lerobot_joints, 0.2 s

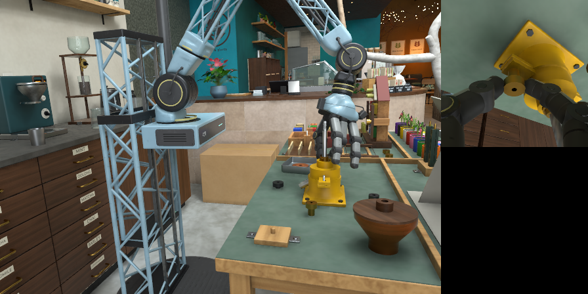R joints -5 29 -14 115 -9 49 57, 573 -125 107, -24 -20 -95, 51 -86 5, 22, tips 0 -24 175, 30 94 176, 0 21 178, -30 95 176. Torso joints 480. Camera 544 -1109 349, -28 94 -21, 96 27 -6
{"j1.pos": -4.5, "j2.pos": 29.4, "j3.pos": -14.1, "j4.pos": 115.3, "j5.pos": -8.6, "j6.pos": 48.6, "j7.pos": 57.5, "grip.pos": 14, "thumb_x.pos": 0.0, "thumb_y.pos": -23.9, "thumb_z.pos": 175.2, "index_x.pos": 30.3, "index_y.pos": 94.2, "index_z.pos": 176.2, "middle_x.pos": 0.0, "middle_y.pos": 20.9, "middle_z.pos": 177.9, "ring_x.pos": -30.3, "ring_y.pos": 94.7, "ring_z.pos": 175.7, "t1.pos": 480.5}

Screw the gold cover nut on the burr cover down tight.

{"j1.pos": -4.7, "j2.pos": 28.5, "j3.pos": -13.2, "j4.pos": 116.8, "j5.pos": -11.7, "j6.pos": 46.4, "j7.pos": 52.9, "grip.pos": 15, "thumb_x.pos": 0.0, "thumb_y.pos": -24.8, "thumb_z.pos": 175.1, "index_x.pos": 30.3, "index_y.pos": 94.1, "index_z.pos": 176.3, "middle_x.pos": 0.0, "middle_y.pos": 21.8, "middle_z.pos": 177.8, "ring_x.pos": -30.3, "ring_y.pos": 94.9, "ring_z.pos": 175.6, "t1.pos": 480.5}
